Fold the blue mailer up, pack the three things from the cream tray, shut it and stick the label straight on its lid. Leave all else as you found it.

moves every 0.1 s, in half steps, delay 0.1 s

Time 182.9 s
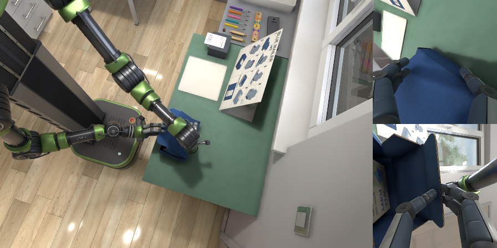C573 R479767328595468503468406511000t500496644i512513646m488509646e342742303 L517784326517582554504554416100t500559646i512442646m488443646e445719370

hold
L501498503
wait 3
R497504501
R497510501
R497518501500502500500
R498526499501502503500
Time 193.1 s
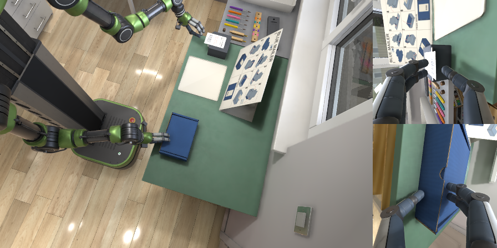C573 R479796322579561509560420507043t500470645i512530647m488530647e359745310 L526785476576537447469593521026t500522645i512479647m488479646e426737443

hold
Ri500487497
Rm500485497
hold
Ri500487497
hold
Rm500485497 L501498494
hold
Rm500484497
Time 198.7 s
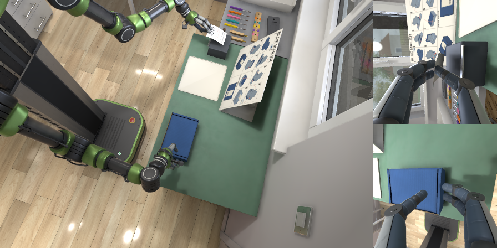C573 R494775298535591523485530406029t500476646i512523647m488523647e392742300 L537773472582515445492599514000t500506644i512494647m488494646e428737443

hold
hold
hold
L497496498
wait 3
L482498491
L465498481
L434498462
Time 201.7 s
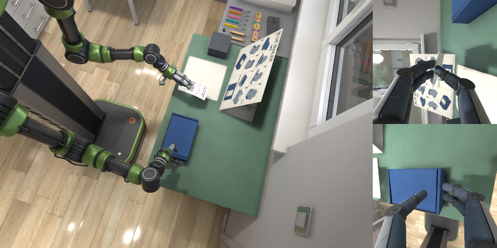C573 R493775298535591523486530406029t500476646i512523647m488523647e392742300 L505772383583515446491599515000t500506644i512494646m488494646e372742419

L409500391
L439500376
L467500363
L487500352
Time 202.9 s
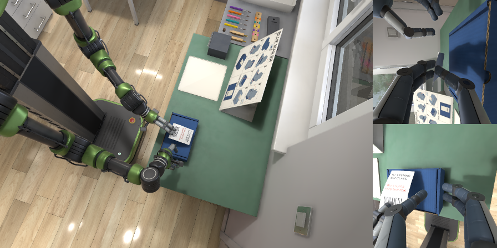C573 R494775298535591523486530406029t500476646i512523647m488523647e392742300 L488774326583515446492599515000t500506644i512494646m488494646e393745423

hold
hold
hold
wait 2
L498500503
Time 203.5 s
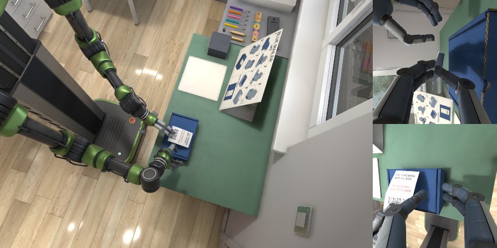C573 R493775298535591523486530406029t500476646i512523647m488523647e392742300 L488774325583515446491599515000t500506644i512494646m488494646e393745423

L500500504
hold
hold
hold
hold
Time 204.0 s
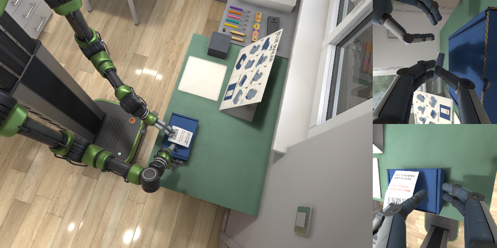C573 R494775298535591523486530406029t500476646i512523647m488523647e392742300 L488774325583515446491599515000t500506644i512494646m488494646e393745423

R506502509497502505500 L497504501498498503500
R517508518494502510500 L497508498494496510500
R532516536488504520500 L497518498488494520500
R546524551483506527500 L498524496483492527500
R548526571476508535500 L498530496486492534500
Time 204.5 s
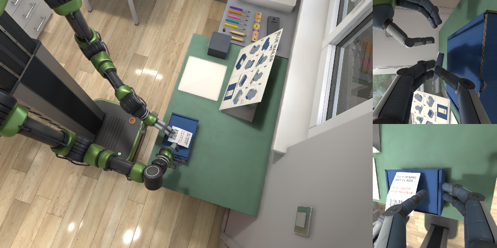C573 R496776300531593520483526405029t500476646i512523647m488523647e395741300 L488776325583517447487598512000t500506644i512494646m488494646e393745423

R544526585474510538500 L498530496491494534500
R535524589475510537500 L498528499496496533500
R526524584477508533500 L497522501501498526500
R517526564484506523500 L497514501503500518500
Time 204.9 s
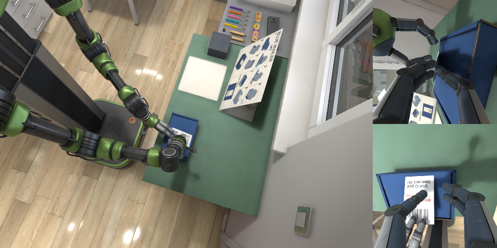C573 R502781311513599507475510404029t500476646i512523647m488523647e406737304 L488781325581529448470595505000t500506644i512494646m488494646e394746420

R509530543489504514500 L497508501503500511500
R504534521
R499536509
R499534502
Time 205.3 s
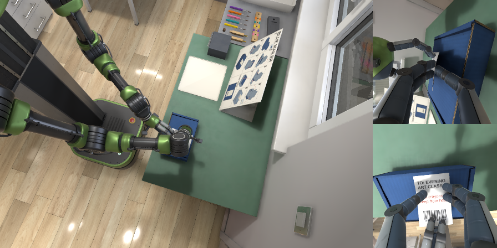C573 R505786320502600499472500404029t500476646i512523647m488523647e412734308 L487783325578536449462592506000t500506644i512494646m488494646e396746419

R497530501
hold
R495526501502500501500 Lt500492496i500511495m500508496
L498494499t500497499i500504499m500503499
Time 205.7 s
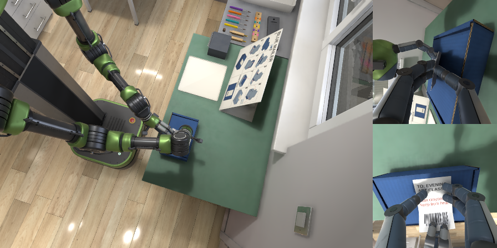C573 R505788320502600499472499404029t500477645i512523647m488522645e413733308 L487783325578536449461592506000t500507644i512494646m488494646e396746418

Rt500499500m500501503 Lt500501500i500499500m500499500
Rm500502503 L501492498t500502500i500498500m500497500
L501490498t500503499i500496499m500496500
Rt500498501m500502503 L501490498t500502499i500495500m500495500
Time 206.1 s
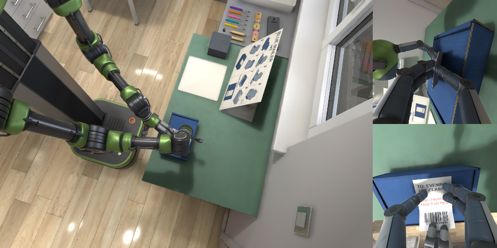C573 R505788320502600499472499404029t500477645i512523646m488522645e413733308 L488783325578536449461592506001t500511646i512493647m488493646e396746418

L499490497t500505499i500492500m500493500
Lt500505499m500494500
Rm500503503 Lt500504499m500495501
Rt500497501m500503503 L493496500
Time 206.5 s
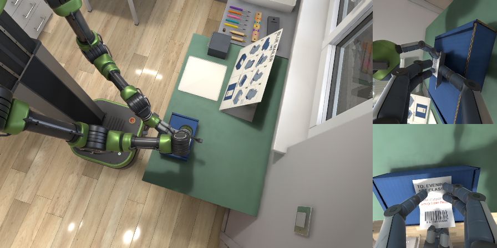C573 R505788320502600499472499404029t500477645i512523646m488522646e413733308 L488782325578536449461592506014t500518646i512486646m488487646e396746418

L488496500i500499500
Rt500497502 L482498503t500497499
Rm500504503 L479496504t500495499
Rt500496502 L475496506t500493499
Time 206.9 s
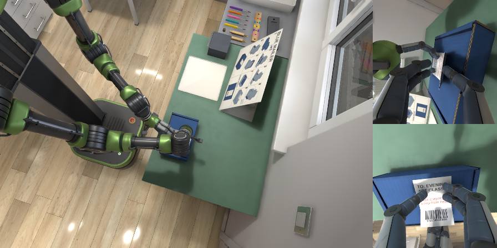C573 R505788320501600499472499404028t500477645i512523646m488522647e413733308 L487782325578536449462592506022t500524646i512484646m488485647e395746419

L473494507t500491498
L470494507t500489497
Rm500504502 L467494508t500488496
Rt500495501 L464494509t500487495
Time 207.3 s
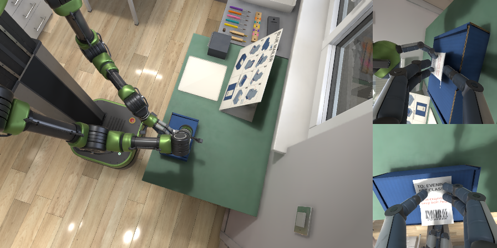C573 R505788320501600499472500404028t500477645i512523646m488522647e413733308 L485782326579536450462592506023t500525648i512484646m488485647e394746420

Ri500499501m500505502 L464494509t500486494
Ri500500501 L469494509t500490496
L485500505t500501501
Rt500495502m500506502 L495502501t500505502
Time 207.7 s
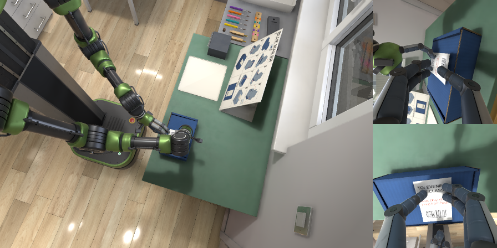C573 R505788320502600499472500404028t500476645i512522646m488522647e413733308 L479782327578536449462592506011t500512643i512484646m488485647e392745424

Ri500501501 Lt500504502
hold
Rm500507502
Ri500501501
hold
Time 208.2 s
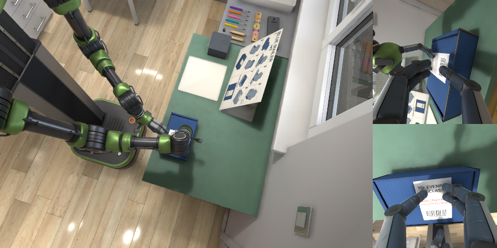C573 R505788320502600499472500404028t500477645i512522646m488522647e413733308 L479782327578536449462592506015t500517645i512484646m488485647e392745424

Rt500494501
Ri500502501
Rm500507502 L503502499
Rm500508502 L504502498
Rt500494502
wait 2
Rt500493502m500508502 L502496504t500503500i500497500m500496500
R494522499 L505490510t500512500i500488500m500488500
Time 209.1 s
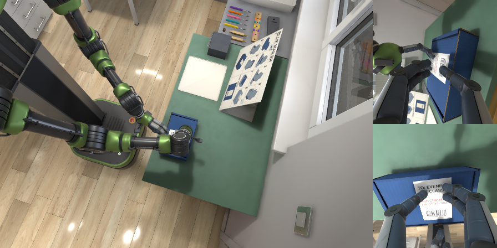C573 R505788320502600499472500404029t500477645i512523646m488522646e413733308 L479782327578536449462592506015t500517645i512484646m488485647e392745424

R493512500i500503502m500509502 L510480530i500488500m500488500
R487504502 L517472553
R474494508 L524468580
R461490514t500494501 L528466604
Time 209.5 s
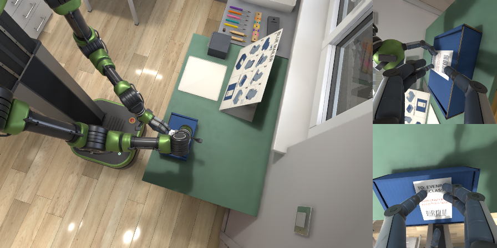C573 R505788320502600499472500404031t500475646i512522647m488525647e413734308 L481780330578536449461592506037t500528645i512474647m488474647e391745425

R457494516m500503501 L530464619
R463502515500498500500t500501499i500501500m500498499 L531464626
R475512510t500505499i500499499m500494499 L532468625
R486516503t500506499i500498499m500493499 L531472618
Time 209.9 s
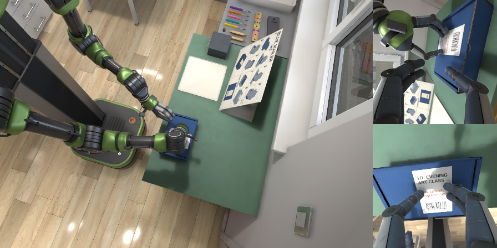C573 R499787322501600499472500404040t500470646i512525648m488529648e407737309 L486774350578536449461592506040t500529645i512472647m488472647e380743429

R493506500i500498499m500495499 L527478594
R492496502 L518484570
R478488505m500497499 L511490540
R465482511
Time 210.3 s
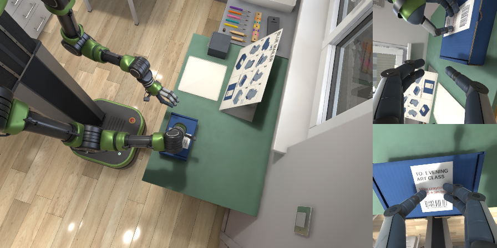C573 R498788323501600499473500404031t500475646i512523647m488524647e405737309 L490770364578536449461592506040t500529645i512472647m488472647e375742426

R454486514m500499500
R449500514
R459514510
R474522505
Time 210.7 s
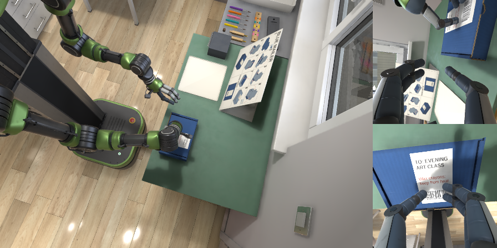C573 R491786325502600499473500404030t500476646i512523647m488523647e399740310 L491770366578536449461592506040t500529645i512472647m488472647e375742426

R486518503
R495506501t500496500i500504500m500504500
R497490498t500492500i500508500m500508500
R498472492501500498500t500490500i500510500
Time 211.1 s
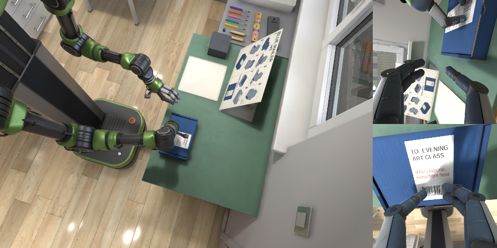C573 R489788325502600499473500404030t500476646i512523647m488523647e397740310 L491770366578536449461592506040t500529645i512472647m488472647e375742426

R502454473505498491500
R506440452509496485500t500498500i500502500 L497498501
R511438425515494479500t500501500
R512438407518492474500
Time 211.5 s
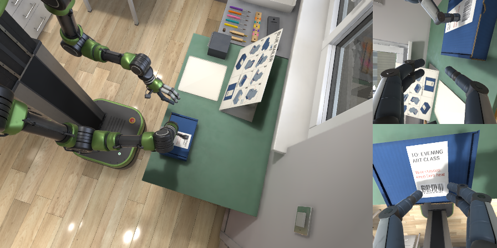C573 R490782321506600502474504404047t500467646i512532647m488530647e396741308 L491770366578536449461592506040t500529645i512472647m488472647e375742426

R515440394520490470500
R513442393519490469500
R512448407517492473500
R509458424514494478500
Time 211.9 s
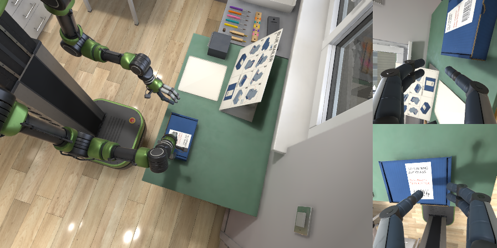C573 R493772305521597514480518404046t500468646i512531647m488531647e396740302 L491770366578536449461592506040t500529645i512472647m488472647e375742426

R506472452
hold
R501494491502498497500
R498498499
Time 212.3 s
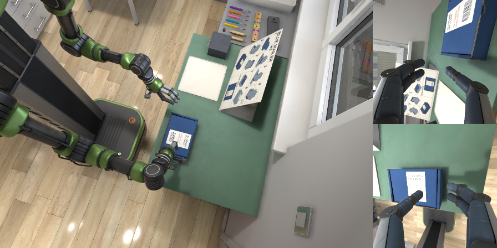C573 R494768298528594519484524404046t500468646i512531647m488531647e397740299 L491770366578536449461592506040t500529645i512472647m488472647e375742426

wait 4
L497498501
L496498502
hold
hold
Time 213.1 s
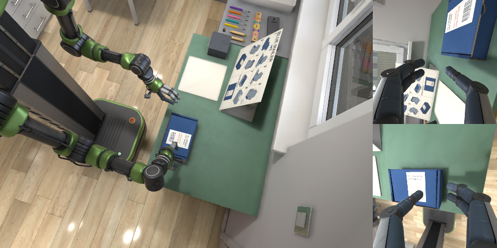C573 R494768297528594519485524404046t500468646i512531647m488531647e397740299 L491770366578536449461592506040t500529645i512472647m488472647e375742426

hold
hold
hold
hold
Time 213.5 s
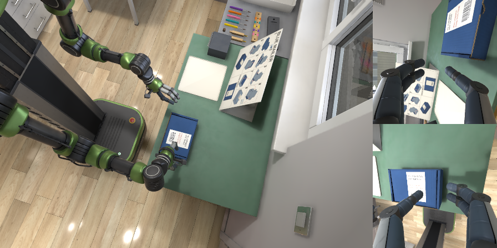C573 R494768297528594519485524404046t500468646i512531647m488531647e397740299 L491770366578536449461592506040t500529645i512472647m488472647e374742426

hold
hold
hold
hold
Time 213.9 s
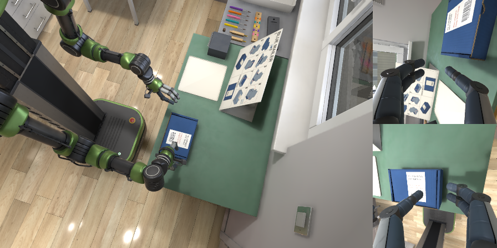C573 R494768297528594519485524404046t500468646i512531647m488531647e397740299 L491770366578536449461592506040t500529645i512472647m488472647e374742426

done
